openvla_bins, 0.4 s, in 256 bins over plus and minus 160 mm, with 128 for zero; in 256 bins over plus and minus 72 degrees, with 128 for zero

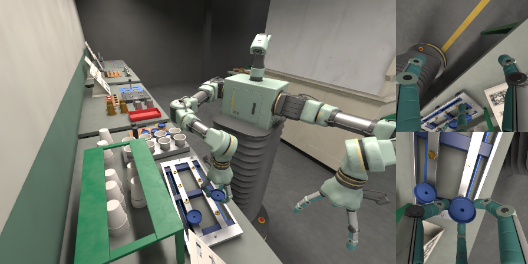R 79 245 720, -2 86 50, 100 -3 9, 52, tips 0 -35 146, 29 16 146, -30 16 146. L 390 260 551, -3 87 49, 18 49 -85, 142, tips 0 82 147, 71 -41 147, -71 -41 147. Base. Camera 708, 2 -87 -49

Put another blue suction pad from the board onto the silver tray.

128 128 127 128 127 128 67 128 128 128 128 128 128 128 128 128 128 128 128 128 128 128 255 128 128 128 128 128 128 128 128 128 128 128 128
